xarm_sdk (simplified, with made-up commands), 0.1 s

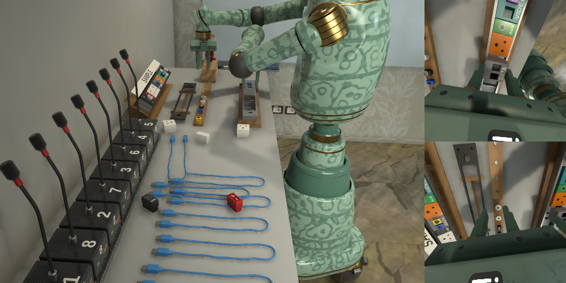R 542 -132 950, 0 0 -100, -95 -32 0, 33. L 327 -103 894, 0 0 -100, -99 -15 0, 44. Base. Camera 130 1512 1474, 19 -86 -47, -97 -22 1
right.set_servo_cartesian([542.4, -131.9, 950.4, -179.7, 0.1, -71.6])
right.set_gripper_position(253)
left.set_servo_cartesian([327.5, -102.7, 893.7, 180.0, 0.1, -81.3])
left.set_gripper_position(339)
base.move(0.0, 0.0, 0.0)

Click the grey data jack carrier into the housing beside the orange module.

right.set_servo_cartesian([542.3, -131.7, 950.5, -179.7, 0.0, -71.6])
left.set_servo_cartesian([326.4, -103.7, 883.5, 179.9, 0.6, -81.7])
left.set_gripper_position(263)
base.move(0.1, 0.0, 0.0)
